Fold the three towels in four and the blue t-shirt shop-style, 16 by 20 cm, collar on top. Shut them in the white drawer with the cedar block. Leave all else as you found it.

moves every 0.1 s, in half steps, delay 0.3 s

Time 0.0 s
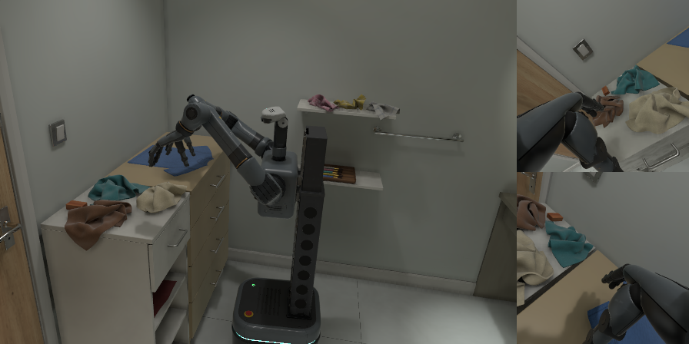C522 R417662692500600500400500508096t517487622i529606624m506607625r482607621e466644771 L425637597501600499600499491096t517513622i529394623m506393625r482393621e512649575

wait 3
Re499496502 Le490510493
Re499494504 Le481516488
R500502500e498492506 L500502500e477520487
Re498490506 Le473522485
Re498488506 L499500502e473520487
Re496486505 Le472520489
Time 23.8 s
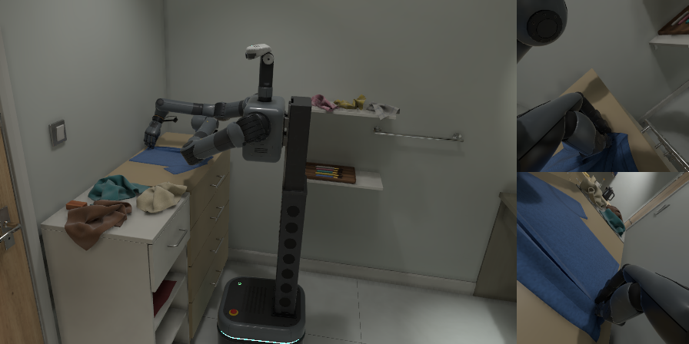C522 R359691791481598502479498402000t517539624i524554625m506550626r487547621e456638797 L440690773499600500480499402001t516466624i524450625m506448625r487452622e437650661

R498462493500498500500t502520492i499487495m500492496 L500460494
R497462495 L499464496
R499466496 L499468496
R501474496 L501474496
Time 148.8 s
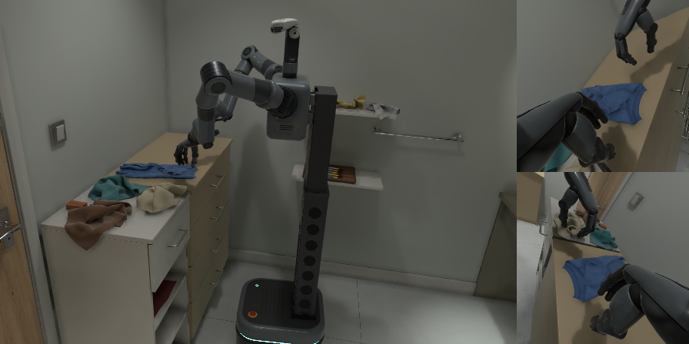C522 R434670736500600500418500443037t517520624i526574625m506574625r485573621e493564806 L429669678500600500577500436037t517479623i526426624m506426624r485427621e465559600

R488520484499502502500e487532502 L498520533501494502500e478536510
R486526479 L496526541501494502500e474548515
R484532478498500501500 L498532541501492502500e474552515
R482534478497500503500 L496536539503492503500
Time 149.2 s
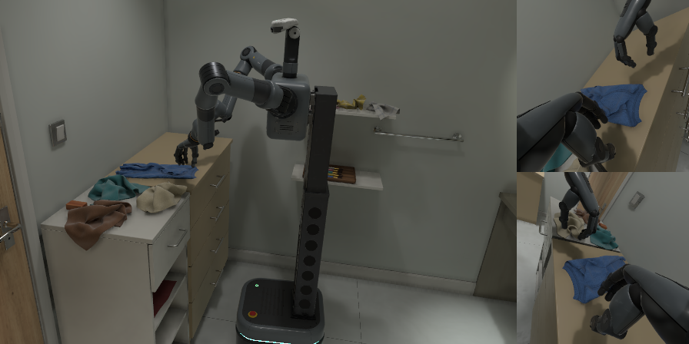C522 R433671734500600500418500443037t517520624i526574625m506574625r485573621e491565805 L429671681500600500578500437037t517479623i526426624m506426624r485427621e464561601

R483540480499502504500 L496540534503492503500
R484540483 L495542530503492503500
R488540486499500504500 L495540524503492503500
R489538488497500503500 L495538515501494502500
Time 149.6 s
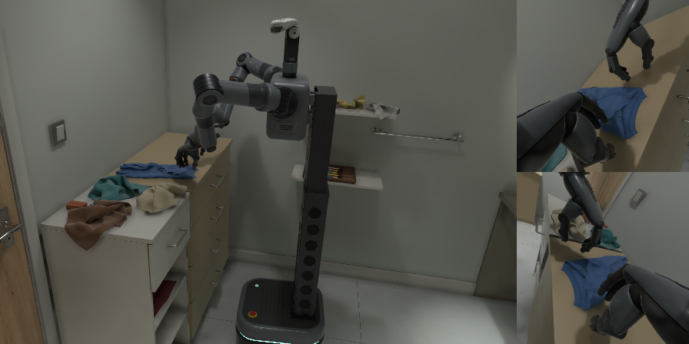C522 R430676730499600499418498443037t517520624i526574625m506574625r485573621e486574804 L428676688498600501581502441037t517479623i526426624m506426624r485427621e458572606

R492530493 L497530510501496502500
R495520494 L498520506
R499510498 L499510504e496504507
hold
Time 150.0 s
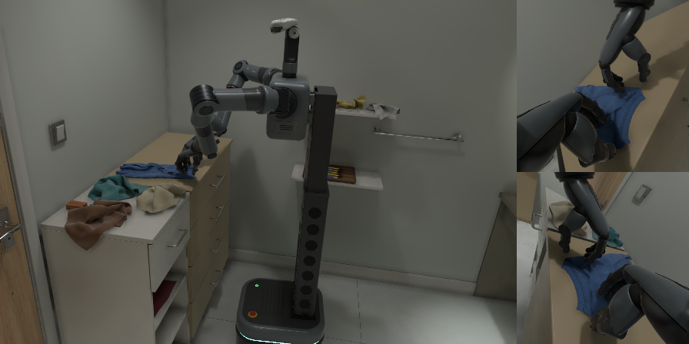C522 R426686726496600498417496444037t517520624i526574625m506574625r485573621e483583802 L427686695497600502584504446037t517479623i526426624m506426624r485427621e454582611

hold
L501500498500498500500
hold
hold
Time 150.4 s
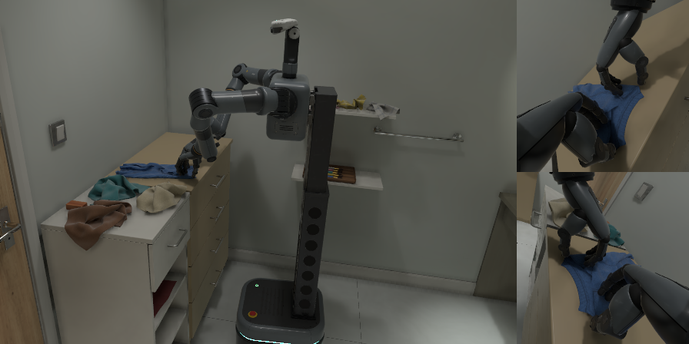C522 R426689725496600497417495444037t517520624i526574625m506574625r485573621e482587802 L426689696496600503585505447037t517479623i526426624m506426624r485427621e453584612

hold
R500504500 L500502500
R500506500 L500504500
R501506498 L500506500
R501506498 L500508500
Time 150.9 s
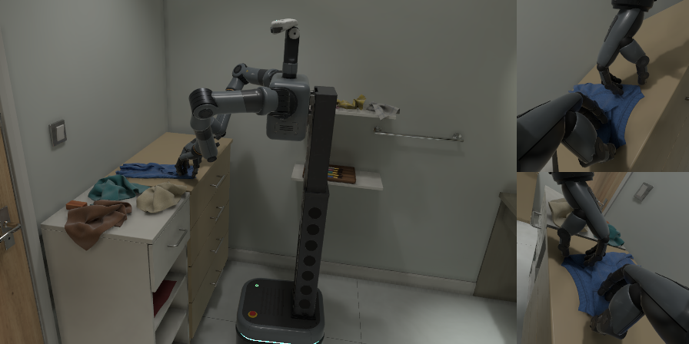C522 R426689725496600497417495444037t517520624i526574625m506574625r485573621e482587802 L426689695496600503585505448037t517479623i526426624m506426624r485427621e453585612

R500508500 L500508500
R500508500 L500506500
R500506500 L499506502
R500506500 L499508502
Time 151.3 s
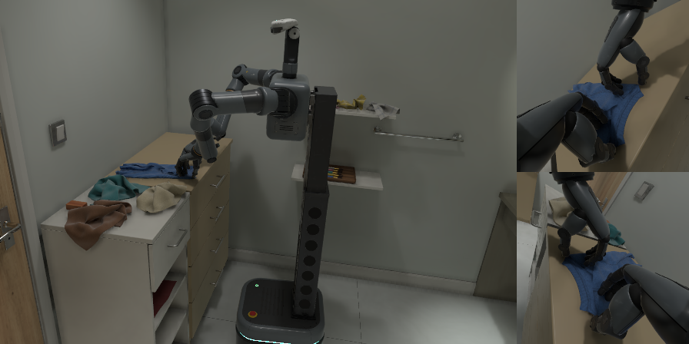C522 R426691725496600497417495444037t517520624i526574625m506574625r485573621e482588802 L426691695496600503585505448037t517479623i526426624m506426624r485427621e453586612

R500508500 L500508500
Ri500500499
Lm500500501
L498508499t500501501
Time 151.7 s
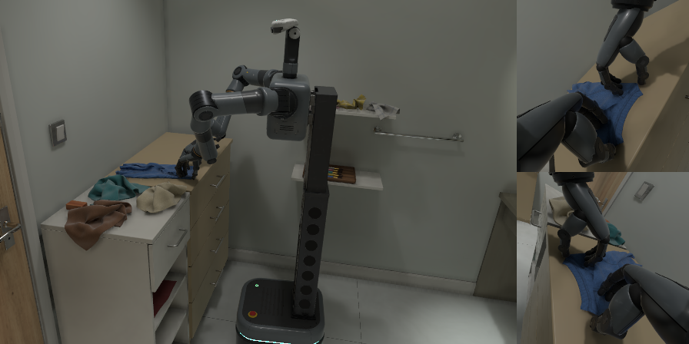C522 R425691725496600497417495444037t517520624i526573625m506573625r485573621e482589802 L426692696496600503585505448037t517480623i526427624m506427624r485427621e453587612

Lt500497500i500501500r500504500
Lt501492499i500504500m500502500r500505500
Ri500500501 Lt501489498i500506499m500503499
Rt500501500 Lt501492499i500504500r500503500
Lt500498500r500503500
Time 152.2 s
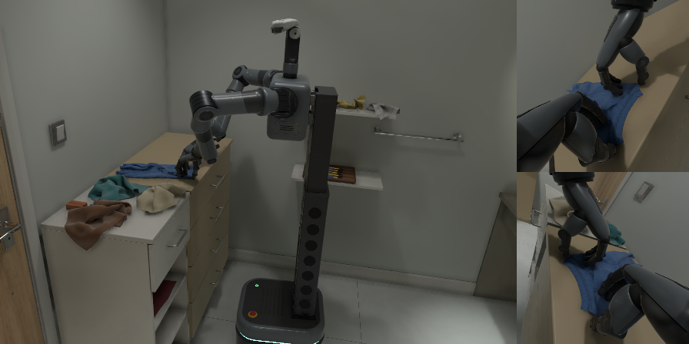C522 R425691725496600497417495444037t517520624i526573624m506573624r485573621e482589802 L426692696496600503585505448036t517479623i526427624m506427625r485428621e453587612

Ri500501500 Lt500502501r500503500
Rt500503500i500498500m500498500r500498500 Lt500501501m500501501r500503500
Rt500505500i500495500m500495500r500495500 Lt500494499i500505499m500503500
L501508498t501487496i499509498m500505499r500502500
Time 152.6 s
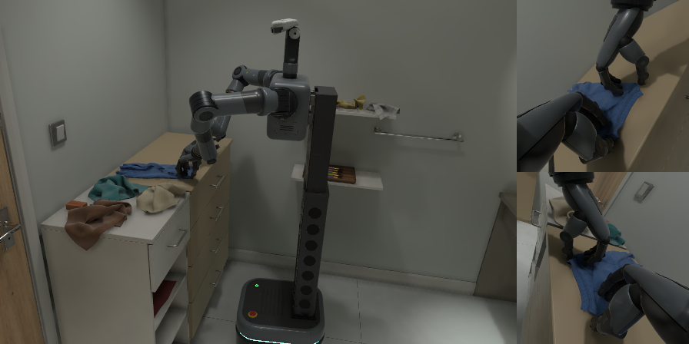C522 R425691725496600497417495444036t517520624i526573625m506573624r485573621e482589802 L426692696495600503585506448025t518471622i526430624m506429624r486433621e453587612

Rt500505500i500495500m500495500r500495500 Lt501484495i499511498m500506499r500502500
R501510502t500504500i499494500m500495500r500495500 Lm500505499r500502500
Rt500504500 Li499507499m500504500r500502500
Rt500504500i499494500m500495500r500495500 Lt500496500i500506499m500504500r500503500
